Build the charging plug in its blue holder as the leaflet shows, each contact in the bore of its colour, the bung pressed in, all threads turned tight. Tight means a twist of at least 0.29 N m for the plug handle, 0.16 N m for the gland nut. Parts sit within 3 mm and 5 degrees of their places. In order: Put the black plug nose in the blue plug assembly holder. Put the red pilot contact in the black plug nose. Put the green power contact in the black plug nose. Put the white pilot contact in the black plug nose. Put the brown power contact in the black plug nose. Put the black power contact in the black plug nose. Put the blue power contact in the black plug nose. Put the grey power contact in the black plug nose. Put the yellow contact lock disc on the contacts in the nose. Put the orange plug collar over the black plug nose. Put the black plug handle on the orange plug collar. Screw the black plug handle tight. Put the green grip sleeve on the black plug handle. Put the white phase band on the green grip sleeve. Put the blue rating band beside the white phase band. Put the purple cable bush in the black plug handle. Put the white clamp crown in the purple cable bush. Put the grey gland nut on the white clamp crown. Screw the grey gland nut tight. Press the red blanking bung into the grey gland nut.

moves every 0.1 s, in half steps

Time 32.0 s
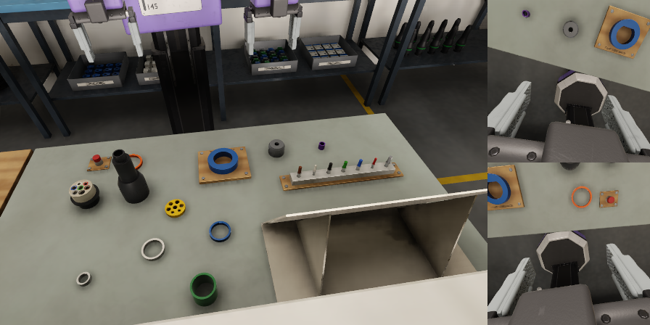C546 R430577407500600500403500477094e387499475 L517580419500600500403500477094e509502499

hold
L515506505
L537516512
L551526517
L554532518
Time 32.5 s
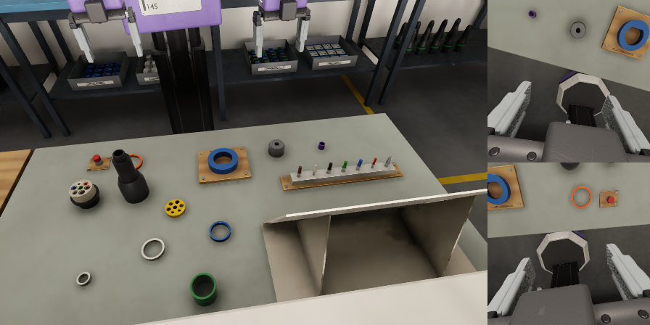C546 R430577407500600500403500477094e387499475 L524583421500600500403500477094e511502500

L542526514
hold
hold
hold
hold
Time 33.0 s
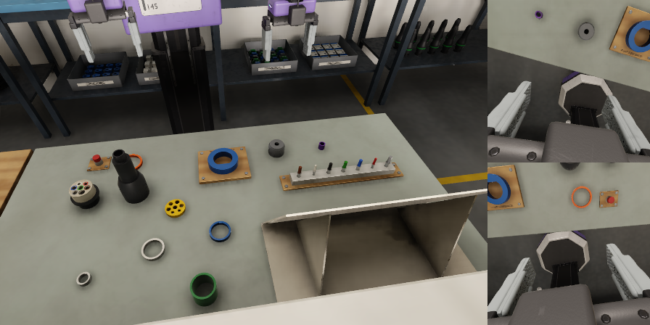C546 R430577407500600500403500477094e387499475 L528586423500600500403500477094e514502500

hold
B505500500
B517500500
B532500500
B546500500
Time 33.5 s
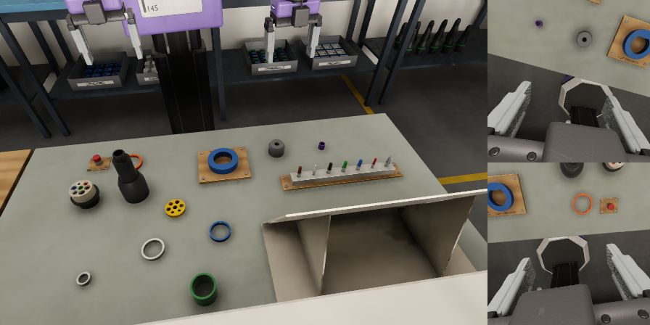C546 R431576402500600499403500477094e388499469 L529585418500600499403500477094e515502494

B555500500
B557500500
B553500500
B544500500
B531500500
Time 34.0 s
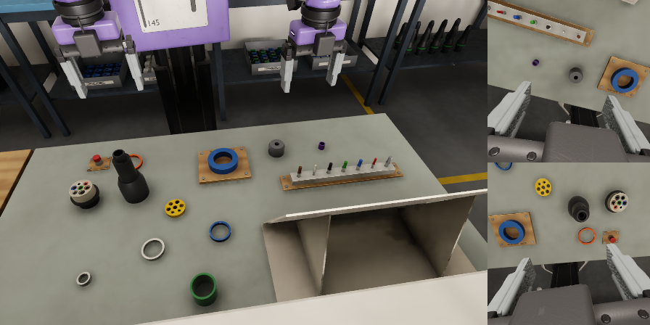C546 R438577372500600501403500477094e394499442 L536586387500600500403500477094e521502467

B515500500
hold
hold
hold
hold
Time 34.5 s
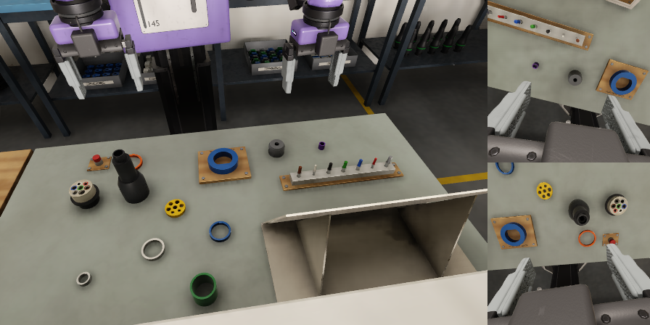C546 R438576371500600500403500477094e395499439 L536585387500600500403500477094e522502464

hold
hold
hold
hold
R465504492500480500500
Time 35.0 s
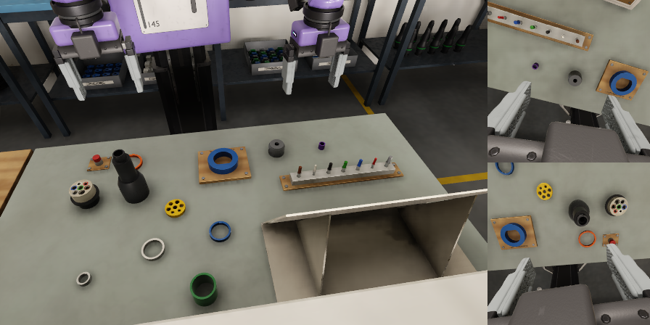C546 R438577371500600500403500477094e395499439 L536586386500600500403500477094e522502464

R428512480500460500500
R397530471500436500500
R386546470500422500500
R391566473500412500500
R403580477500408500500
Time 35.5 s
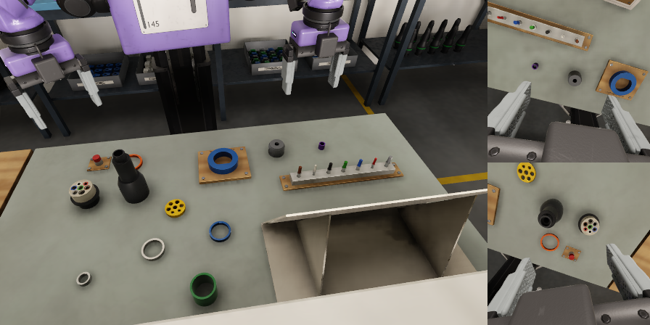C546 R417584365500600500425500434094e378502434 L536586386500600500403500477094e522502464

R420596481500404500500e413556456
R433608482498402501500e421564455
R448618486498402501500e434570455
R459624488498406501500e449572455
R472628494498410501500e461576455
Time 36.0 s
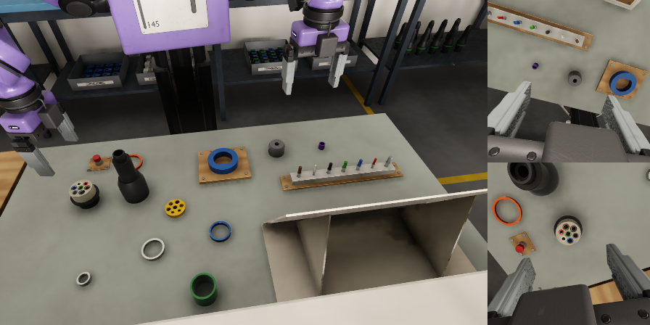C546 R401612361500600500499500400094e360517424 L536586386500600500403500477094e522502464

R481628496498418501500e475574456
R491614499498436501500e488564462
R496592500498456501500e497552469
R500556500498478501500
hold
